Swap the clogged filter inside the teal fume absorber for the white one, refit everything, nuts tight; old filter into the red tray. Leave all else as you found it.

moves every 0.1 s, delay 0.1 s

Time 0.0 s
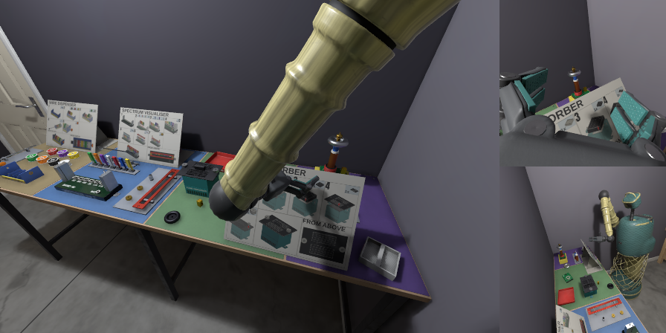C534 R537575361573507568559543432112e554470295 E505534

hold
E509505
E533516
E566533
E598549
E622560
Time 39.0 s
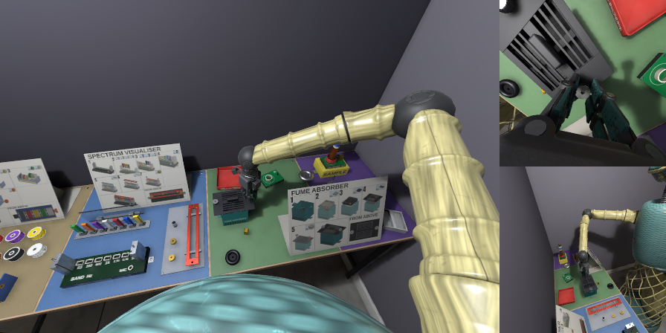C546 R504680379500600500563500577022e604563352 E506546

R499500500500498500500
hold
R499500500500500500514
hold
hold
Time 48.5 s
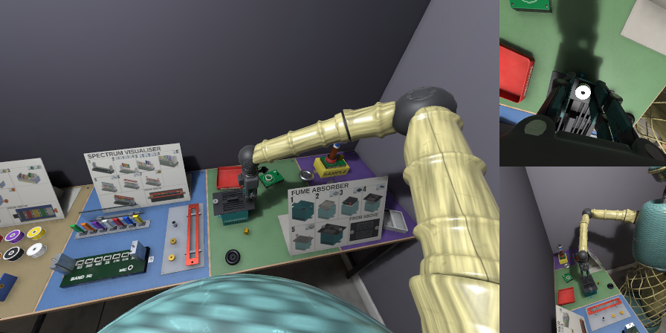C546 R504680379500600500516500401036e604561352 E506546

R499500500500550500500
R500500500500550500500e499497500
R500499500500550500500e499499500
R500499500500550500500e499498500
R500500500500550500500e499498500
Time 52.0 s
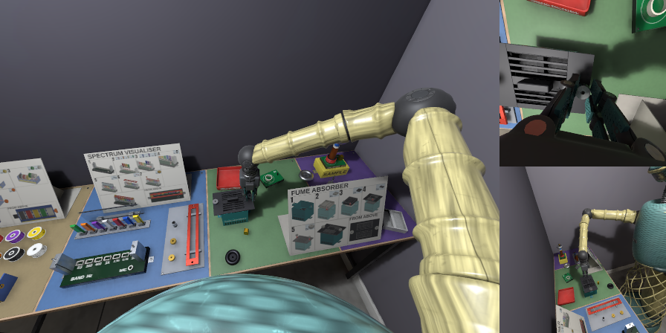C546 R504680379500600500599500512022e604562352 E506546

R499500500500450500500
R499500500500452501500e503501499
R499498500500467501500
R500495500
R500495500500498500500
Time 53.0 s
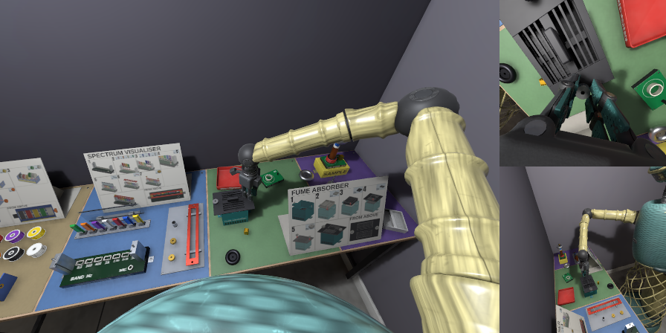C546 R503678379500600500554500584022e605561352 E506546

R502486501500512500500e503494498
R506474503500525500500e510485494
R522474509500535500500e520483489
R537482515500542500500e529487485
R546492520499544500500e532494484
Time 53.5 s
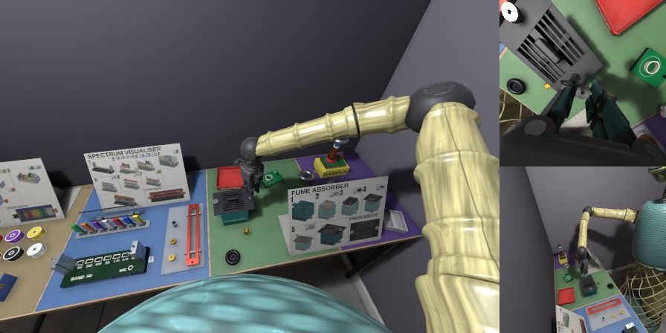C546 R508670381500600500579500561023e610556349 E506546

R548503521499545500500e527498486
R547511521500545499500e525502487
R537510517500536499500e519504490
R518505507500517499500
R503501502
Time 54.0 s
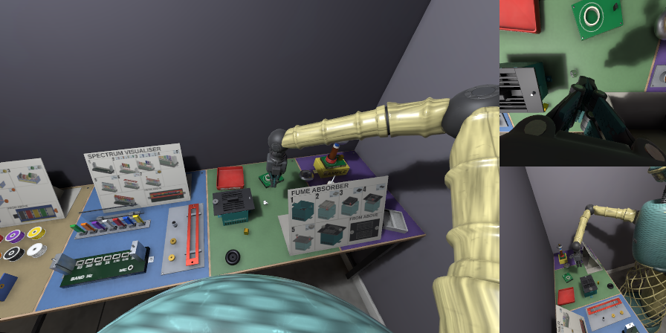C546 R532671392499600500599501484000e625555342 E506546

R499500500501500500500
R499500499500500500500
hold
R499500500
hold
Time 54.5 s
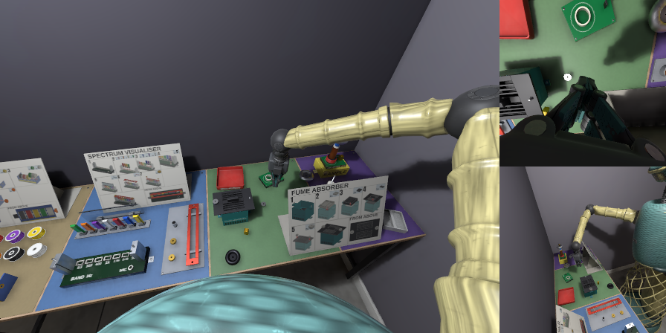C546 R533671393500600500598500481000e625555342 E506546

R499500500500500500540
R496506498500508500540
R491516495500520500540
R485527493500531500521e484512511
R480534492500539499500e482519513
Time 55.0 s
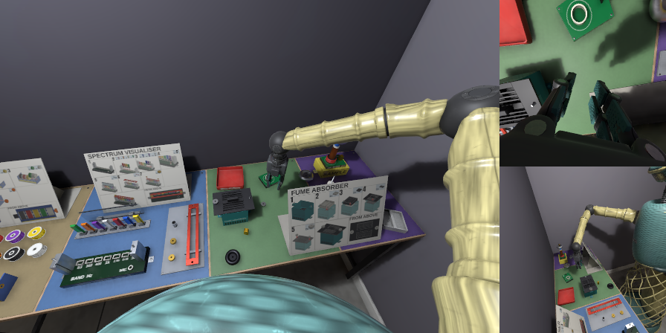C546 R531674392500600500594500467042e623556343 E506546

R480537492500543499500e481521513
R482538491500544500500e478520513
R487534493500539500500e482518510
R492528496500531500500e490518506
R496518498501520500500
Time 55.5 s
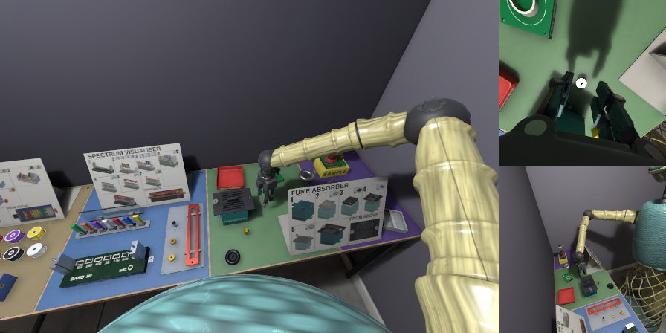C546 R522694388500600499544499410042e612567350 E506546

R499508499501509500500
hold
hold
R500500500500500500500
R500500500
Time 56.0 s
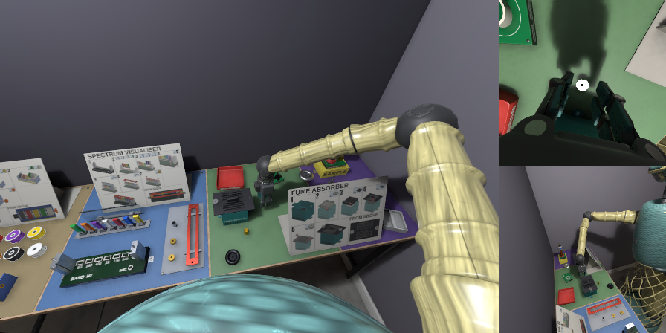C546 R521699387500600500526500403042e610570351 E506546

hold
hold
R499510499
R499519499
R499520500e496514502
R499515500e499512502
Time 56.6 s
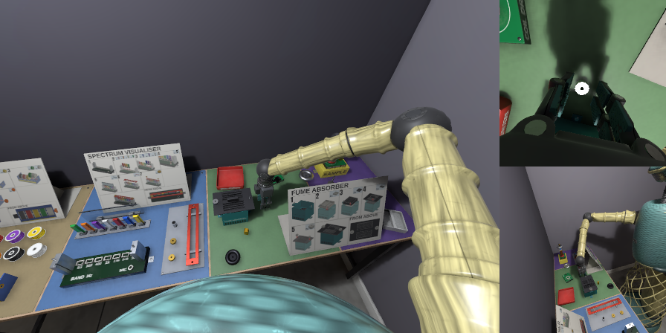C546 R521704387500600500526500403042e609572351 E506546

R500508499
hold
hold
R499499501500500500460
R500500500500500500460
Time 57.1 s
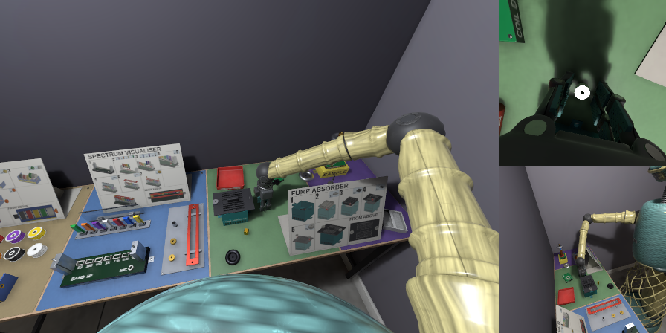C546 R521708387500600500526500403042e608576352 E506546

R500500499500500500461
hold
hold
hold
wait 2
R500487500500511500500
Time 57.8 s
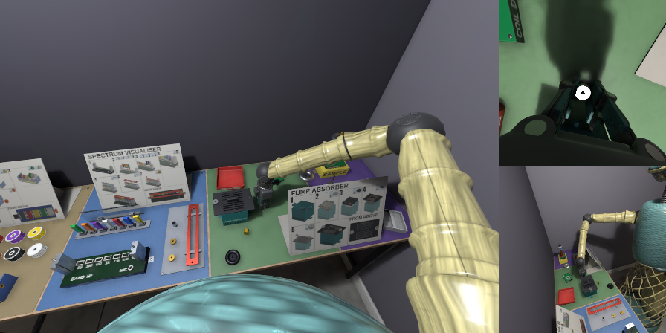C546 R521708387500600500526500403022e608576352 E506546

R501474501500522500500e509485496
R509466505500531500500e514479493
R519466508500538500500e521477489
R532472514499542500500e526482486
R540481517499542500500e527487485
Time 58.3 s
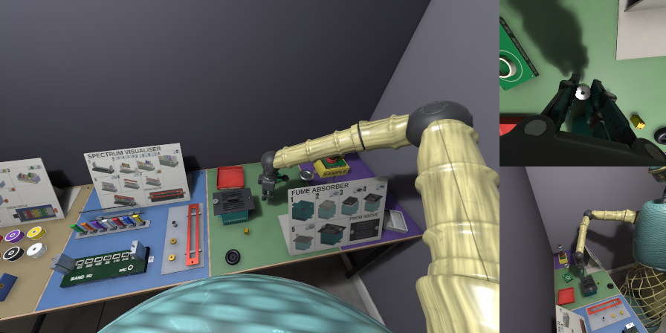C546 R527693390500600500472500404022e615567349 E506546

R543490519500541500500e525494486
R544494520500542500500e524497486
R544498520500542500500e520499488
R544502520500541499500e518502489
R544506520500542499500e516504490
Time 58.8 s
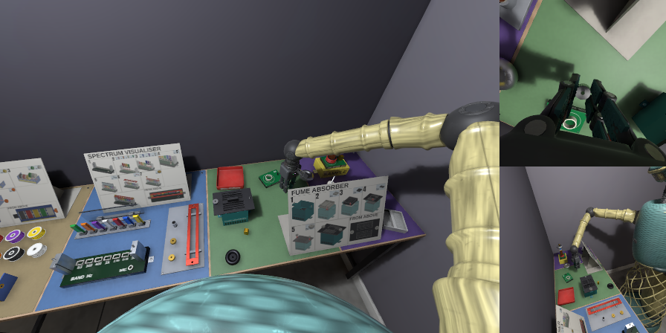C546 R551689401499600500411499454022e629564341 E506546

R543511519500542500500e513506492
R539519517500541500500e509511495
R533526515500541499500e504514498
R520530509501536499500e498518503
R507530503501528499500
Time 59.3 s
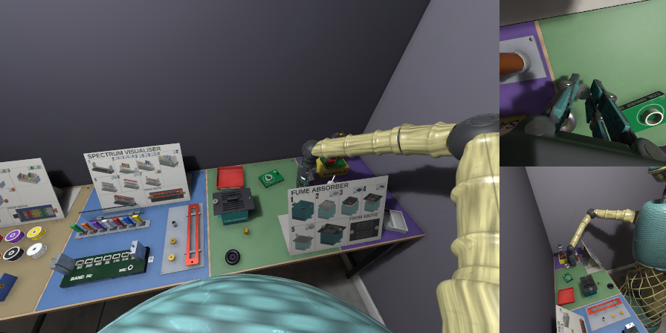C546 R572699411500600500405500531022e635568338 E506546

R500523500501517500500
R498515499500506500500
R499506499500501500500
hold
hold
